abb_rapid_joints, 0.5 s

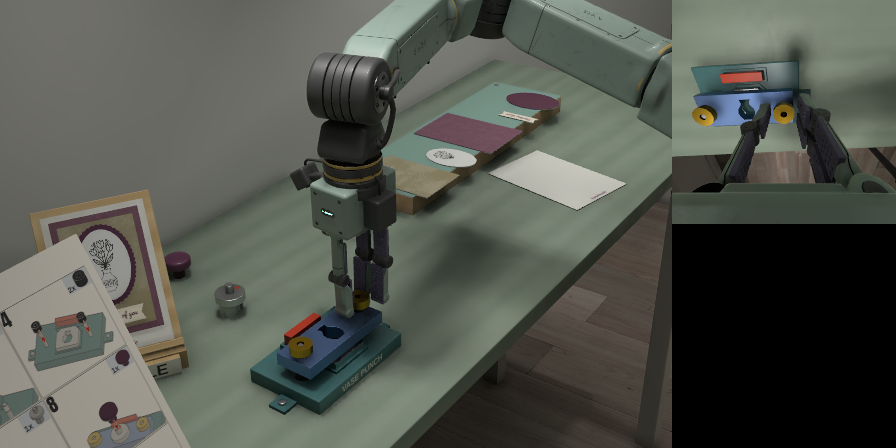R joints 6 105 -86 113 -75 88 107, 499 354 72, 0 0 -100, 0 -100 0, 34. Torso joints 587. Base. Camera -106 1023 660, 60 -64 -48, -74 -67 -4
MoveAbsJ [5.7,105.0,-85.9,112.8,-74.5,88.1,107.1], vmax, fine, tool0;
g_MoveTo 33.7;
Set_torso [587.4];
Set_base [0.0,0.0,0.0];

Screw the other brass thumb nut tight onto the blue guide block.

MoveAbsJ [5.2,99.9,-82.5,112.8,-78.0,93.1,46.4], vmax, fine, tool0;
Set_base [-0.2,0.1,0.0];
